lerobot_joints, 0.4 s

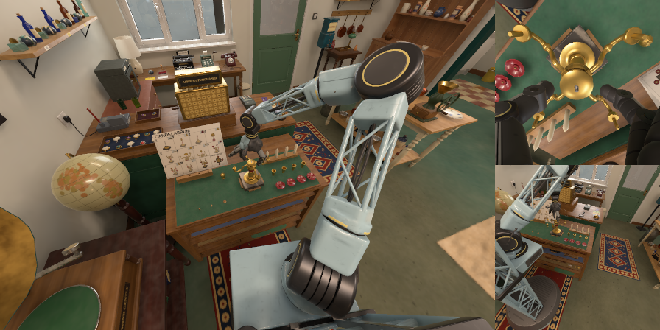R joints 38 44 61 114 -50 53 -6, 648 81 219, 1 -1 -100, 56 83 0, 67, tips 0 -46 176, 30 122 159, 0 44 178, -30 121 161. Torso joints 535. Base. Head -8 49. Camera 17 192 909, 65 -9 -75, -14 -99 0
{"j1.pos": 37.5, "j2.pos": 43.7, "j3.pos": 61.1, "j4.pos": 113.6, "j5.pos": -49.8, "j6.pos": 53.5, "j7.pos": -5.7, "grip.pos": 44, "thumb_x.pos": 0.0, "thumb_y.pos": -46.4, "thumb_z.pos": 175.7, "index_x.pos": 30.3, "index_y.pos": 122.3, "index_z.pos": 159.0, "middle_x.pos": 0.0, "middle_y.pos": 43.8, "middle_z.pos": 177.9, "ring_x.pos": -30.3, "ring_y.pos": 120.9, "ring_z.pos": 160.5, "t1.pos": 535.4, "forward.pos": 0.0, "left.pos": 0.0, "turn_left.pos": 0.0, "pan.pos": -8.0, "tilt.pos": 48.9}

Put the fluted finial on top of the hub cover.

{"j1.pos": 35.7, "j2.pos": 48.2, "j3.pos": 67.1, "j4.pos": 110.0, "j5.pos": -52.9, "j6.pos": 59.8, "j7.pos": -26.9, "grip.pos": 42, "thumb_x.pos": 0.0, "thumb_y.pos": -44.5, "thumb_z.pos": 175.7, "index_x.pos": 30.3, "index_y.pos": 124.6, "index_z.pos": 156.6, "middle_x.pos": 0.0, "middle_y.pos": 41.8, "middle_z.pos": 177.9, "ring_x.pos": -30.3, "ring_y.pos": 124.9, "ring_z.pos": 156.5, "t1.pos": 535.8, "forward.pos": 0.0, "left.pos": 0.0, "turn_left.pos": 0.0, "pan.pos": -8.1, "tilt.pos": 48.9}
